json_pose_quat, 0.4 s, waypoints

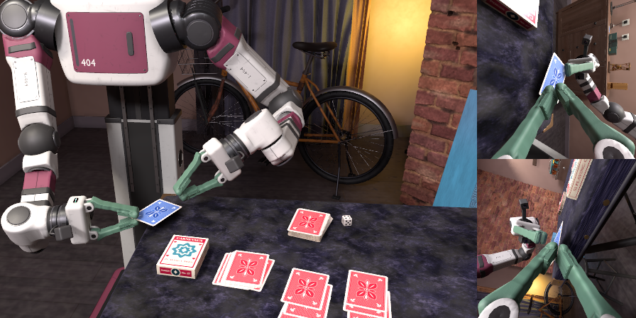R 380 116 19, -22 98 0, 0 0 -100, 0. L 334 207 56, 39 -75 -54, 25 -48 84, 0. Camera 1128 398 481, -91 -9 -40, -9 100 0
{"right": {"position": [0.380, 0.116, 0.019], "rotation": [0.703, -0.703, -0.077, 0.077], "gripper": 0.000}, "left": {"position": [0.334, 0.207, 0.056], "rotation": [0.467, 0.851, 0.210, 0.115], "gripper": 0.000}}

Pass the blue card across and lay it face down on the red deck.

{"right": {"position": [0.434, 0.126, 0.078], "rotation": [0.701, -0.709, -0.046, 0.052]}, "left": {"position": [0.370, 0.242, 0.116], "rotation": [0.576, 0.744, 0.258, 0.220], "gripper": 0.026}}
